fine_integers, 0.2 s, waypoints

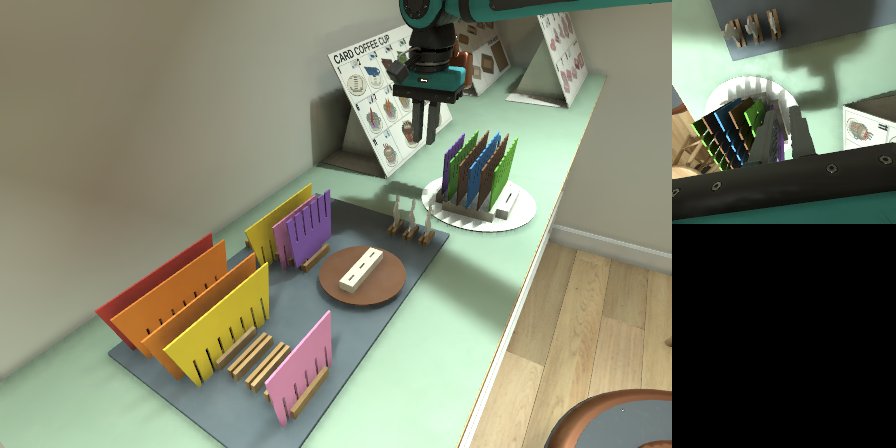R 602 -287 162, -1 0 -100, 97 -22 0, 14. Camera 502 420 462, 31 -76 -57, -94 -34 -5
60183,-28704,16212,-24561,-19580,111,1409

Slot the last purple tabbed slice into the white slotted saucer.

66724,-18497,15929,-24537,-19568,-27,1409
